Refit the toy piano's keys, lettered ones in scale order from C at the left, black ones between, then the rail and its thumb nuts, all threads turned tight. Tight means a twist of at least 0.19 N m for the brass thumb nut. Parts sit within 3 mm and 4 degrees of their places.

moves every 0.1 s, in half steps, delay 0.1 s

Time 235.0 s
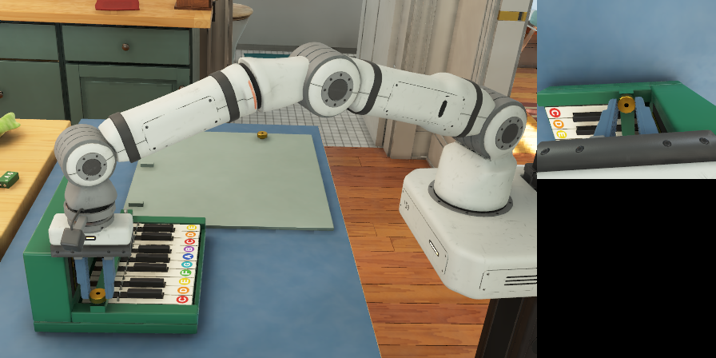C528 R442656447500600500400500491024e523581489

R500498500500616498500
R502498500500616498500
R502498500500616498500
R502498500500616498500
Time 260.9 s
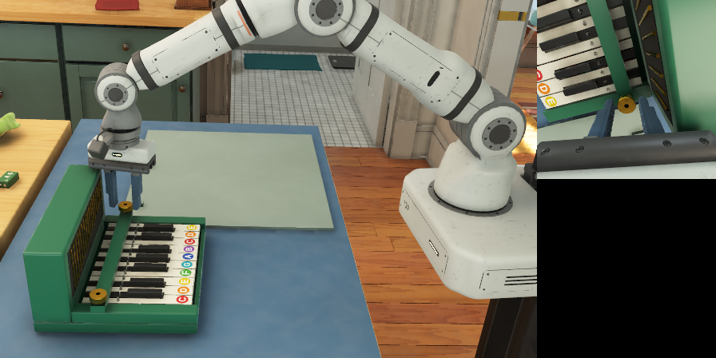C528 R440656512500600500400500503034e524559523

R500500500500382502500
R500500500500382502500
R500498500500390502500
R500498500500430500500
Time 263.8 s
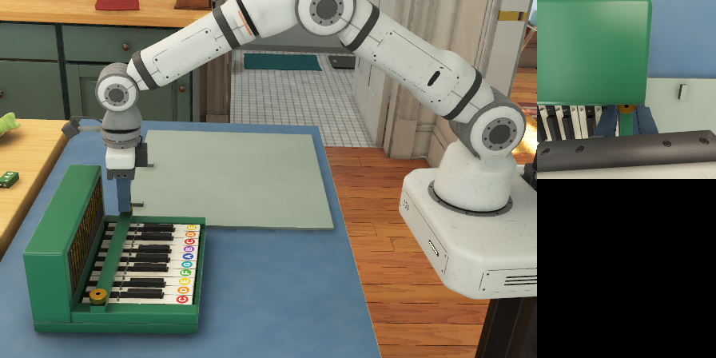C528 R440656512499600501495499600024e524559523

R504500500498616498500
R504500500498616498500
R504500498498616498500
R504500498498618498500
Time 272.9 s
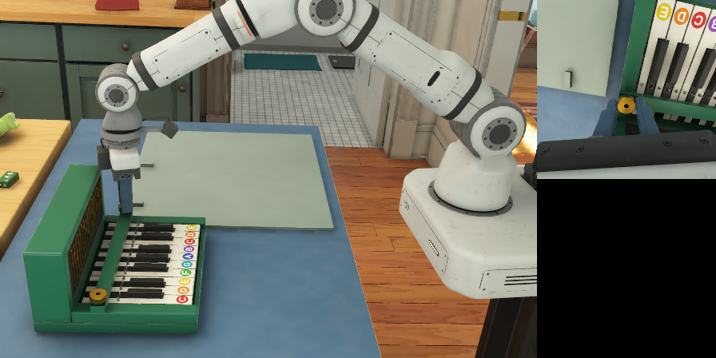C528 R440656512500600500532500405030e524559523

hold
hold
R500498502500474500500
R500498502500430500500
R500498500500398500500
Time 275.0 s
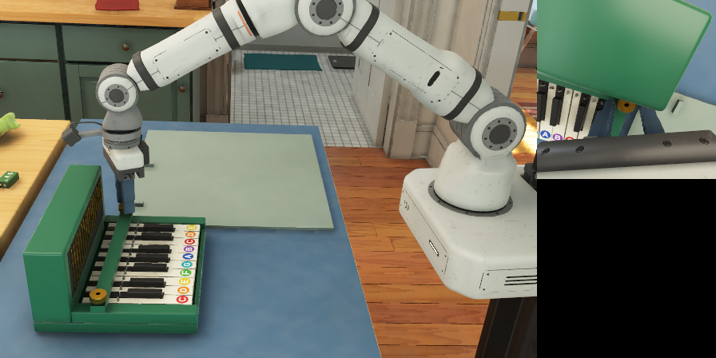C528 R440656512500600500446500584034e524559523

R500500500500384502500
R500500500500384502500
R500500500500384500500
R500498500500384500500
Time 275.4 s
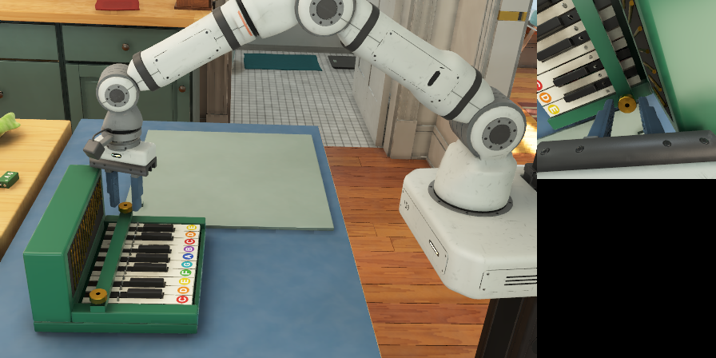C528 R440656512500600500401500515034e524559523

R500498500500384502500
R500498500500384502500
R500500500500384502500
R500500500500410500500
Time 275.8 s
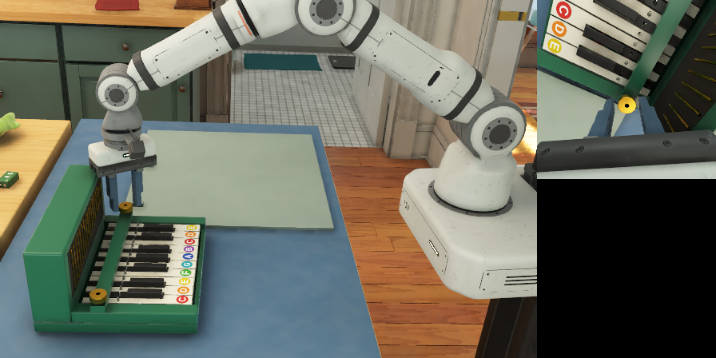C528 R440656512500600500424500435034e524559523

R502500500500456500500
R502500500500488500500
hold
hold
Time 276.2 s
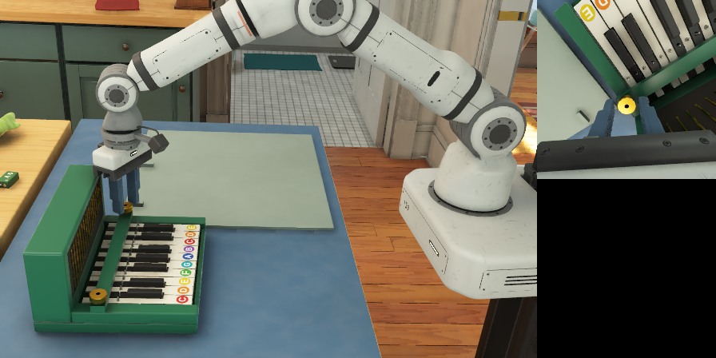C528 R440656512500600500456500410034e524559523

R500498500500500500466
hold
hold
R500500502
hold
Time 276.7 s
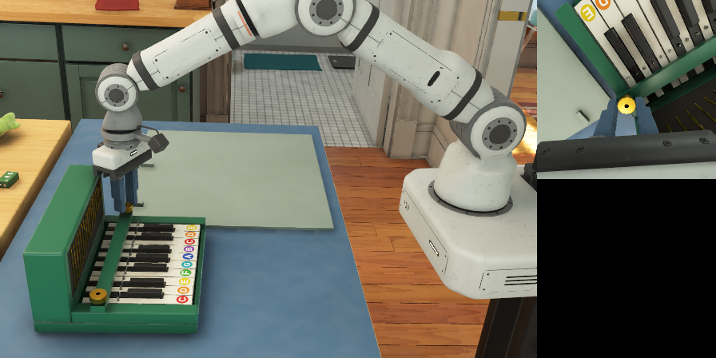C528 R440656512500600500456500410024e524559523

hold
R500500502500526500500
R500500502500572500500
R498500502500604500500
R500500502500614500500
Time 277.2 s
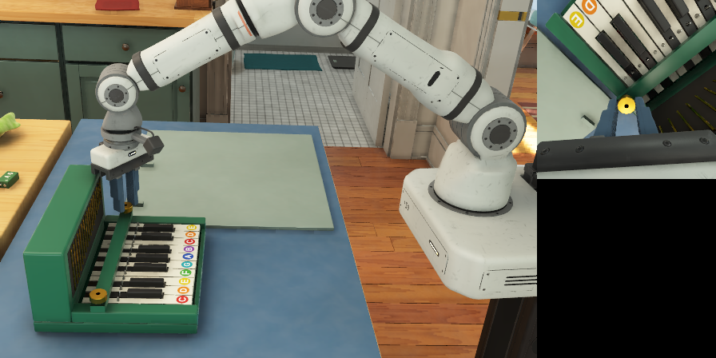C528 R440656512500600500437500422024e524559523

R500500502500616500500
R500500502500618498500
R500500504500618498500
R502500504500616498500
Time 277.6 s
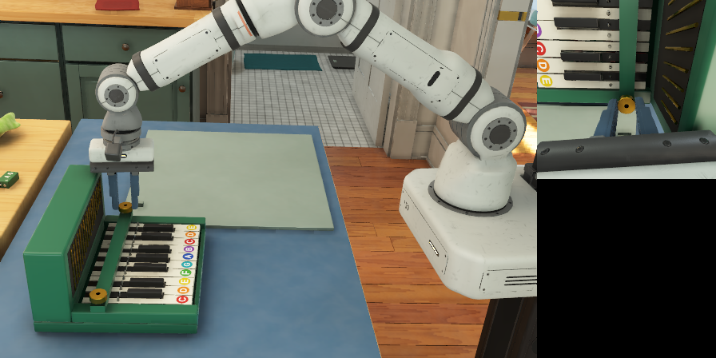C528 R440656512500600500400500495024e524559523

R502500504500616498500
R502500502500618498500
R504500502500618498500
R504500502500616498500
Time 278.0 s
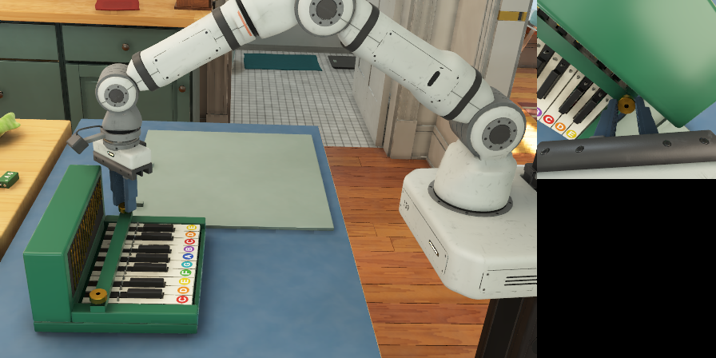C528 R440656512499600500430499572024e524559523

R504500502500616496500
R504500502498616496500
R504500500498616498500
R504500500500616498500
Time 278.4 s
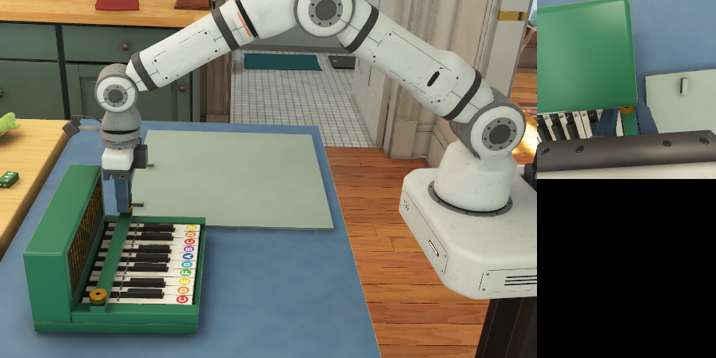C528 R439656512500600500507500600024e523560523

R504500500500616498500
R504500498498616498500
R504500498498618498500
R504500498500618498500
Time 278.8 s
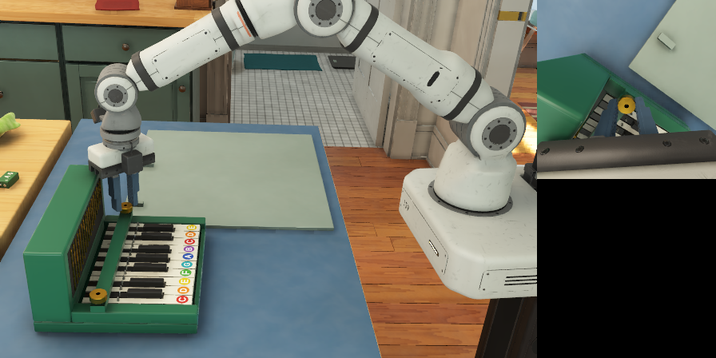C528 R440656512500600500579500561024e523560523

R502500498500616498500
R502500498500616498500
R502500496500616498500
R502500498498616498500
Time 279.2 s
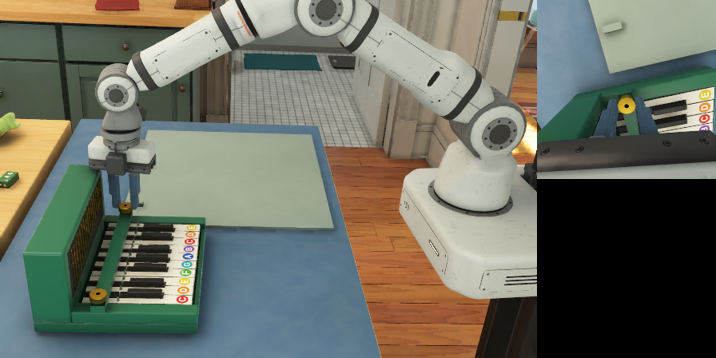C528 R440656512500600500598500481024e523560523

R500500498498616498500
R500500498500616498500
R500500498500590498500
R498500498500546500500
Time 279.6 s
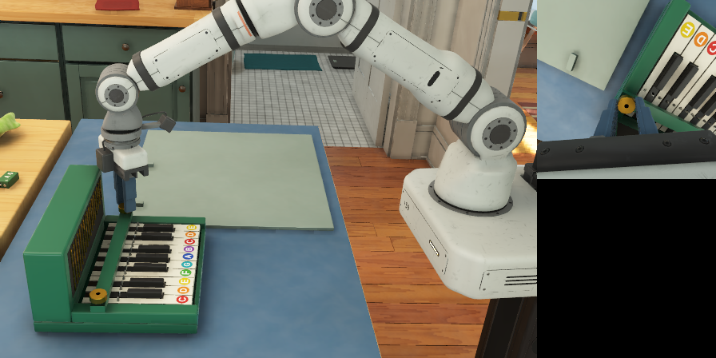C528 R440656512500600500551500414024e523560523

hold
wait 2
R500500500500500500500
hold
hold
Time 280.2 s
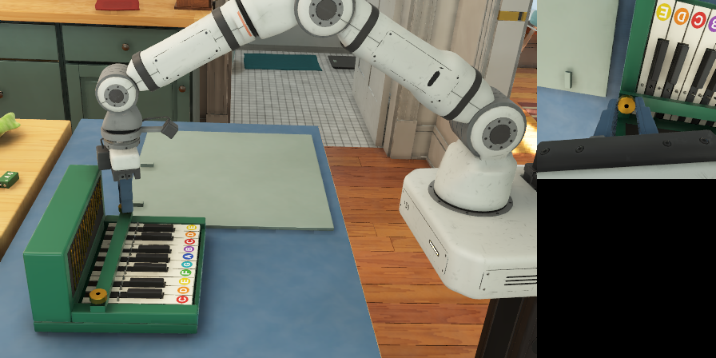C528 R440656512500600500532500405024e523560523

hold
R500500500500500500510
hold
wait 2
R500498500500482500500
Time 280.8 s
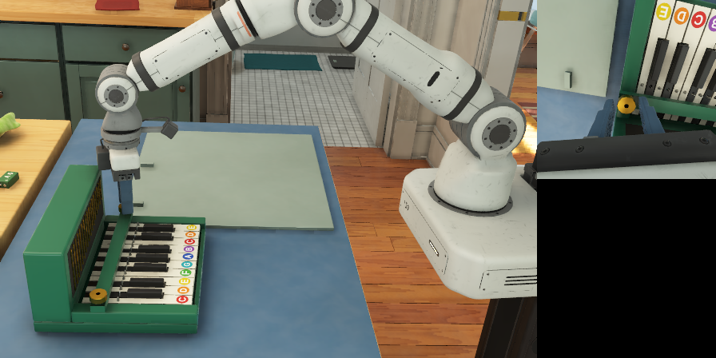C528 R440656512500600500532500405034e523560523

R500498500498438502500
R500498500498400502500
R500498500500386500500
R500500500500384500500
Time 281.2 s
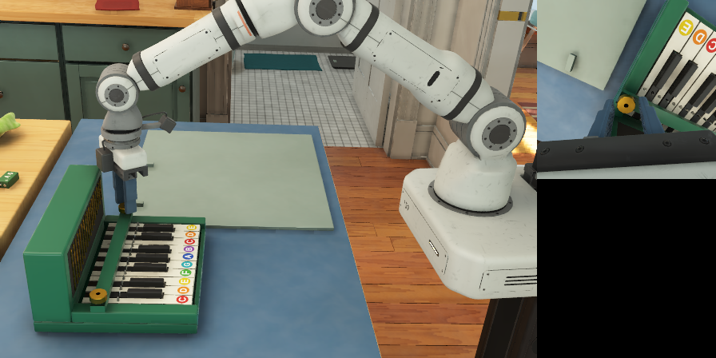C528 R440656512500600499566500425034e524559523

R500500500500384502500
R500500500500384502500
R500498500500384500500
R500500500500384500500
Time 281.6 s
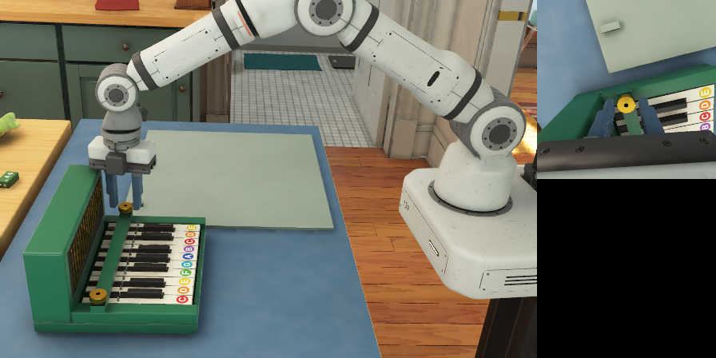C528 R440656512500600500600500500034e523559523

R500500500500386502500
R502500500500386502500
R502498500500384500500
R500500500500384500500
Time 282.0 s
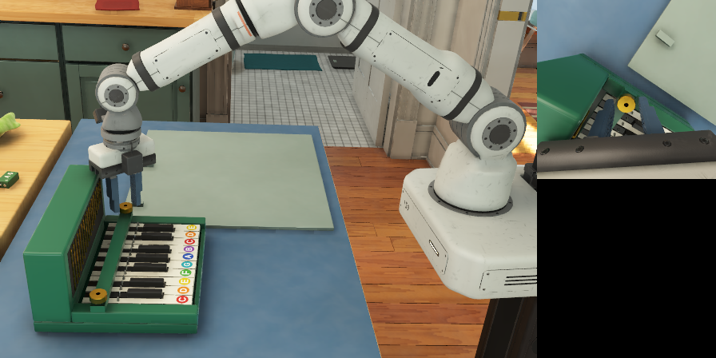C528 R440656512500600500567500574034e524559523

R500500500500384500500
R500500500500384500500
R500498500500384502500
R500500500500384502500
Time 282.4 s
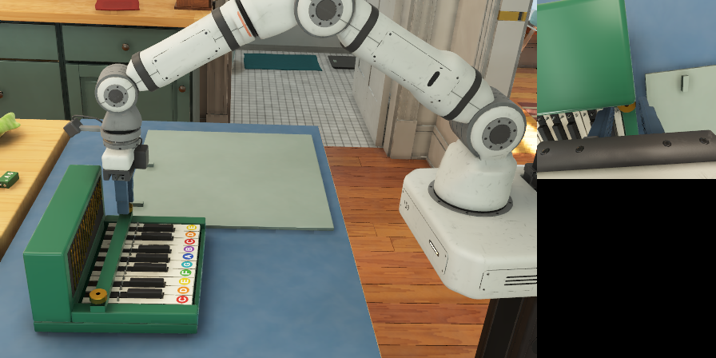C528 R440656512500600500489500599034e523560523

R502498500500384500500
R500500500500384500500
R500500500500384502500
R500500502500384502500
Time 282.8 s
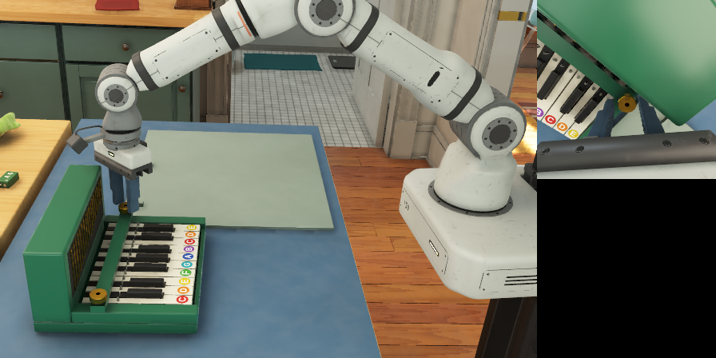C528 R440656512500600500418500557034e523560523

R500498500500384500500
R500500500500386500500
R500500500500386502500
R502498500500384502500
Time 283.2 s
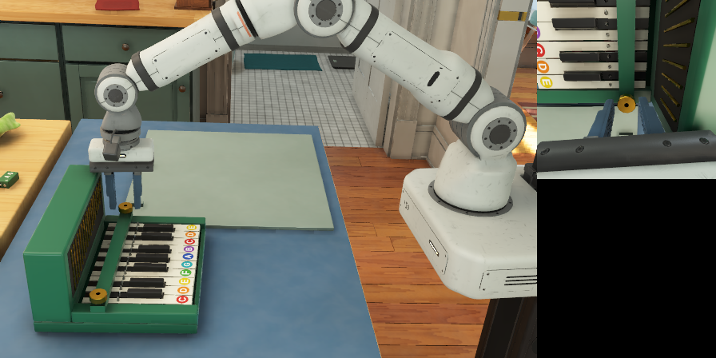C528 R440656512500600500403500477034e523560523

R502498500500384502500
R500500500500402500500
R500500500500444500500
hold
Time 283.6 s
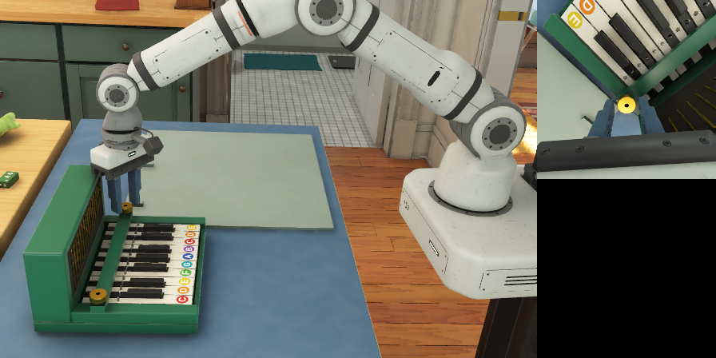C528 R440656512500600500443500418034e524559523

hold
R500498500500502500466
hold
R500500500500500500500
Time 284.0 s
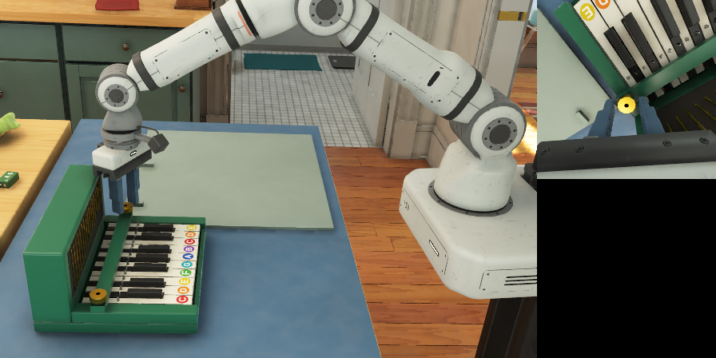C528 R440656512500600500456500410034e524559523

hold
hold
hold
R500500500500504500500
